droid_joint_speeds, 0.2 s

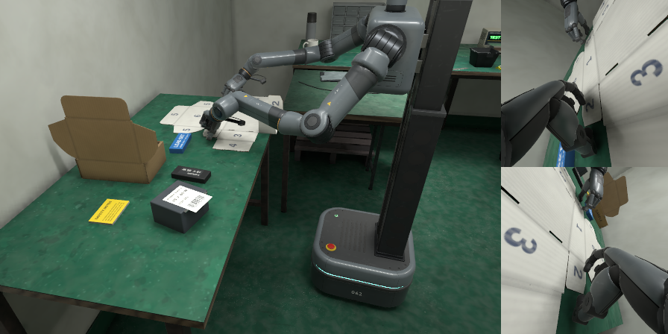R joints 43 36 -39 69 79 -41 -66, 733 -161 11, 46 1 -89, 28 95 16, 29, tips 17 15 108, 27 78 109, 6 44 75, -13 40 67. L joints 27 34 -27 84 52 -43 -46, 696 190 9, 45 8 -89, -46 87 -16, 29, tips 17 -15 108, 27 -77 109, 6 -44 75, -13 -40 66. Torso joints 642. Base. Camera 124 1356 662, 27 -80 -54, -95 -30 -2

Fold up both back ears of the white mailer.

[0.02, -0.11, -0.03, -0.16, 0.01, 0.05, -0.09, 0.70, 0.000, 0.000, 0.000, 0.000, 0.000, 0.000, 0.000, 0.000, 0.000, 0.000, 0.000, 0.000, 0.04, -0.08, -0.05, -0.15, 0.00, 0.08, -0.05, 0.70, 0.000, 0.000, 0.000, 0.000, 0.000, 0.000, 0.000, 0.000, 0.000, 0.000, 0.000, 0.000, 0.000, 0.000, 0.000, 0.00]
